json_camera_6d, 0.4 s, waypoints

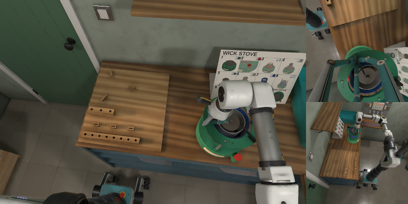R 247 81 831, 4 36 93, 80 -57 19, 2, tips 0 -7 198, 8 5 200, -5 1 199. Base. Camera 1893, -4 -45 -89
{"arm": {"position": [0.247, 0.081, 0.831], "rotation": [-0.601, -0.735, 0.314, 0.798, -0.574, 0.185], "gripper": 0.002, "thumb": [0.000, -0.007, 0.198], "index": [0.008, 0.005, 0.200], "middle": [-0.005, 0.001, 0.199]}, "base": [0.000, 0.000, 0.000]}

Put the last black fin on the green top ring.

{"arm": {"position": [0.247, 0.081, 0.831], "rotation": [-0.601, -0.735, 0.313, 0.798, -0.573, 0.186], "gripper": 0.014, "thumb": [0.000, -0.014, 0.198], "index": [0.015, 0.009, 0.199], "middle": [-0.013, 0.006, 0.199]}, "base": [0.000, 0.000, 0.000]}
